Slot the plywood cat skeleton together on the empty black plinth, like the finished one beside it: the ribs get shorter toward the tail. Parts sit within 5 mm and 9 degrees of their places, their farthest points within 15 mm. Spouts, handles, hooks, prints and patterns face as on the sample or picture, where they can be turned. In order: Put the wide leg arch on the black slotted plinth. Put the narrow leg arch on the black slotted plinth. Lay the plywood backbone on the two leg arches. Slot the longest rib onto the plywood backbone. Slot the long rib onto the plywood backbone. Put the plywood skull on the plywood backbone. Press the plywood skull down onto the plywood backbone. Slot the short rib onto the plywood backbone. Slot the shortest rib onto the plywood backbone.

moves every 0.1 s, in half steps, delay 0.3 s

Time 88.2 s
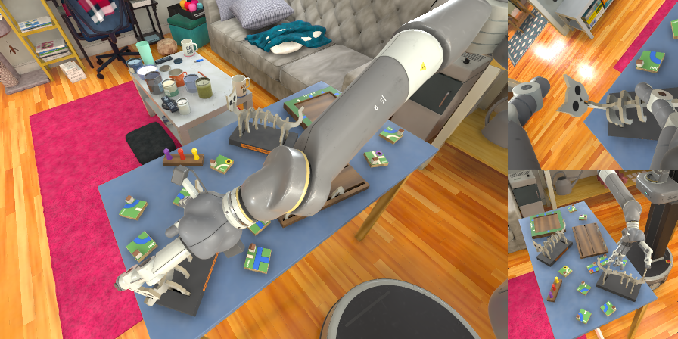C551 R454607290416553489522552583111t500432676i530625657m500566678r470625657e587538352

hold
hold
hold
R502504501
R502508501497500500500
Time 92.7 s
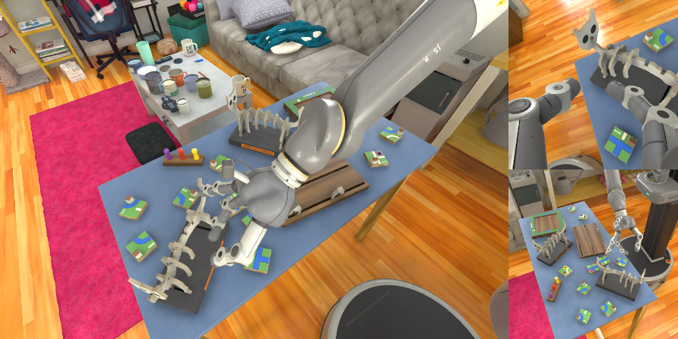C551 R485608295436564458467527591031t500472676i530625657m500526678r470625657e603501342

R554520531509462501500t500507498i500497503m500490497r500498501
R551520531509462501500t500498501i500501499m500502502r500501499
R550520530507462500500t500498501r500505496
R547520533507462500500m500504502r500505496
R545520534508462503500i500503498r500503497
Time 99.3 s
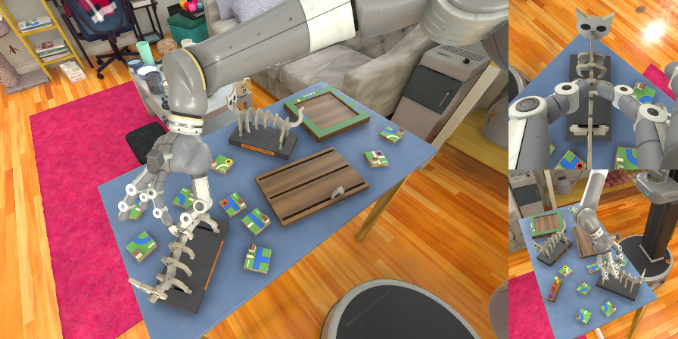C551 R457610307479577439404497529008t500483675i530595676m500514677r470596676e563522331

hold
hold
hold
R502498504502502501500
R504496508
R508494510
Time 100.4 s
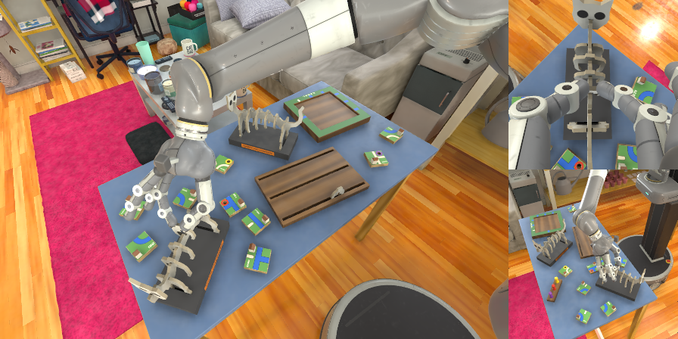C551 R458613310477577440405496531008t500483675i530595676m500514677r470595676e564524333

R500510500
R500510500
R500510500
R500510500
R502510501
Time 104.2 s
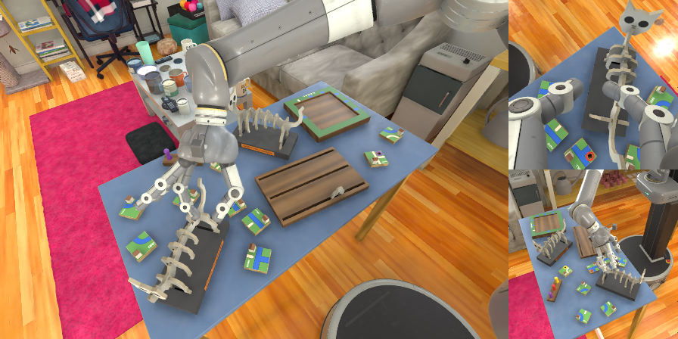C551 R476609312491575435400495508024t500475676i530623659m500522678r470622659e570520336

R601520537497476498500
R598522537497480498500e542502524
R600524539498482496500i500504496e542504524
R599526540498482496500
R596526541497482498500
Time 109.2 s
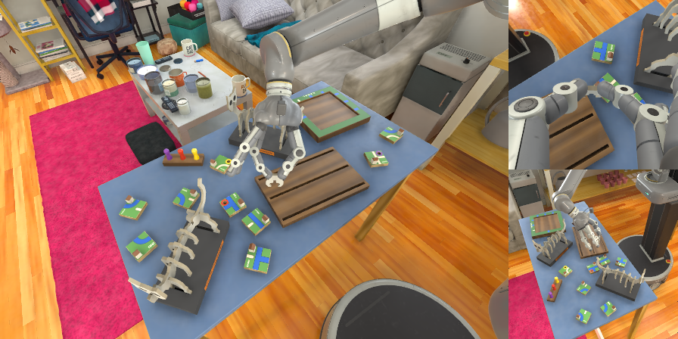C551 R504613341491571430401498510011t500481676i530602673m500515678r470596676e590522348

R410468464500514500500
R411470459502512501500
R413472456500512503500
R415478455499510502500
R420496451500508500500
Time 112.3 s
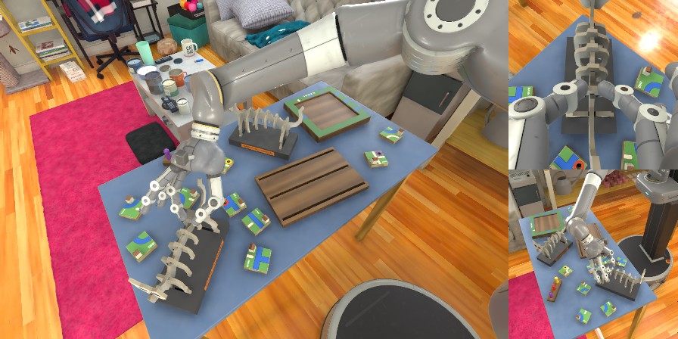C551 R460622317476571433405496530011t500481675i530595676m500515678r470594676e564535337

R500510500
R500512500
R500512500
R500500500
hold
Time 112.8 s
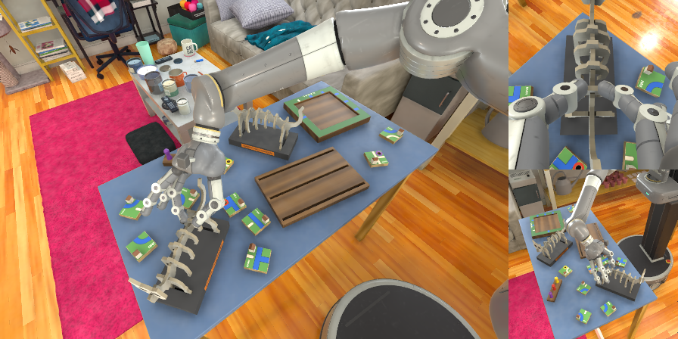C551 R460624317476571433405496530011t500481675i530595676m500515678r470594676e564537337

hold
hold
hold
hold
Rt500504499m500493498
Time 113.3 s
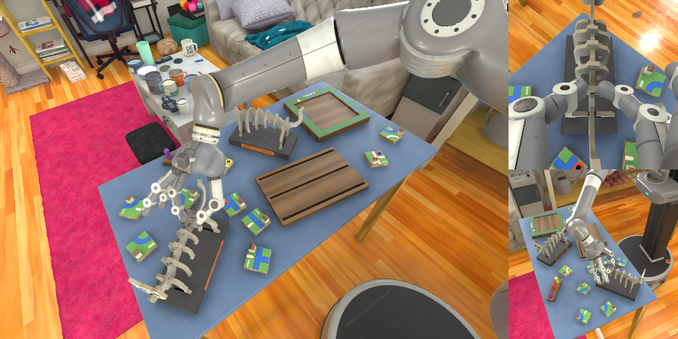C551 R460624317476571433405496530011t500481675i530595676m500515678r470594676e564536337

R502502501t500501500m500499500
Rt500499500m500501500
R500502500t500497500m500502500
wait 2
R500494500t500496500m500504500
R500474500t500496500
R500452503t500494500i500507497m500508500r500507497
R504434508t500486500i500516491m500514500r500518490
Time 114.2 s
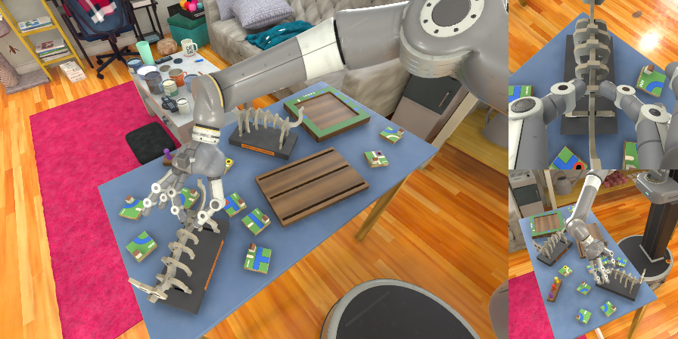C551 R460624317476571434405497530016t500478675i530595676m500518678r470594676e564536337

R507426517t500479501i500517491m500521500r500520489
R513430534t500483501i500516490m500518500r500518488
R519440550500500500500t500489500i500514490r500514489
R524454563i500511491r500510492
R527468570i500508493
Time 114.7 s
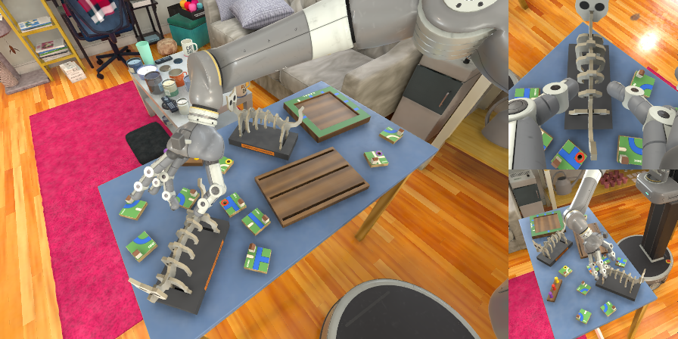C551 R461610319476571434405496531042t500466676i530608669m500532678r470609669e566528337

R525478572i500505496r500503497
R523484568
R521490557r500501499
R516494543r500505496
R511496530r500505496
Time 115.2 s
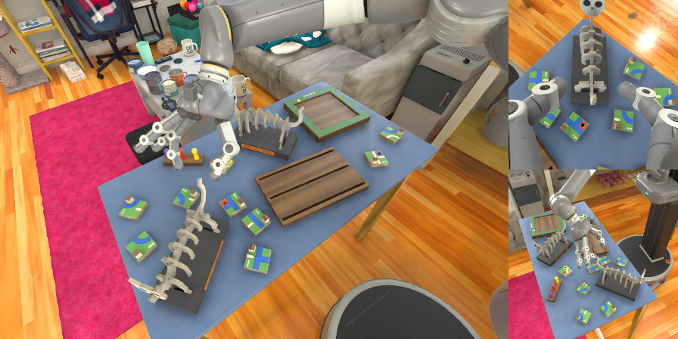C551 R468598338476571434405496531065t500455676i530625657m500543678r470623658e570528339

R507498517
hold
hold
R500500500
hold
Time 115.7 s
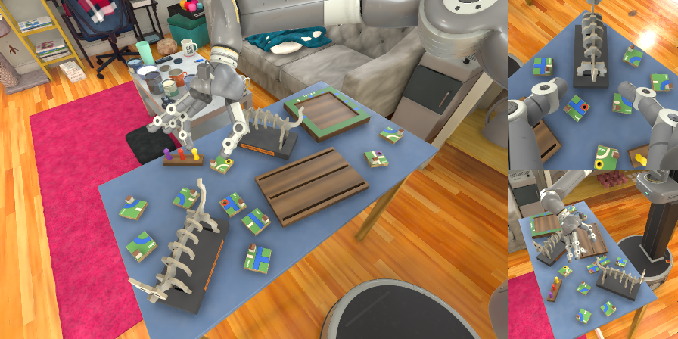C551 R472597348476571434405496531065t500455676i530625657m500543678r470624657e570531340

hold
hold
hold
hold
hold
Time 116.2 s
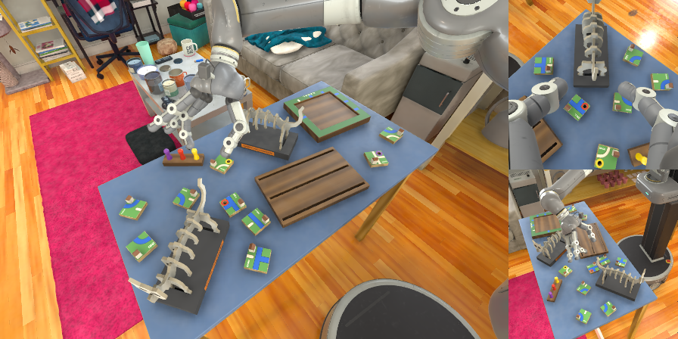C551 R472597348476571434405496530065t500455676i530625657m500543678r470624658e569531340

hold
hold
hold
hold
hold
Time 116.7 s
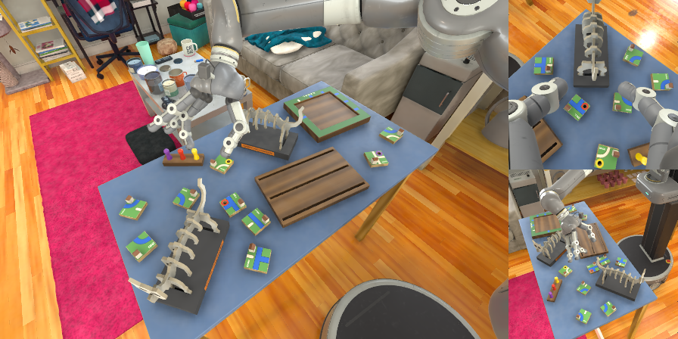C551 R472597348476571434405496531065t500455676i530625657m500543678r470624658e569531340

done
